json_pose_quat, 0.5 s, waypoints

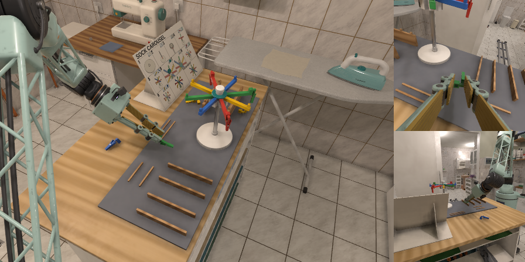R 747 62 952, 3 -80 -60, -100 -6 4, 26. Base. Camera 70 -247 1726, 68 15 -72, 24 -97 3
{"arm": {"position": [0.747, 0.062, 0.952], "rotation": [0.318, 0.659, -0.606, 0.312], "gripper": 0.026}, "base": [0.000, 0.000, 0.000]}

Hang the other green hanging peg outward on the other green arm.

{"arm": {"position": [0.770, 0.027, 1.042], "rotation": [0.134, 0.545, -0.808, 0.180], "gripper": 0.000}}
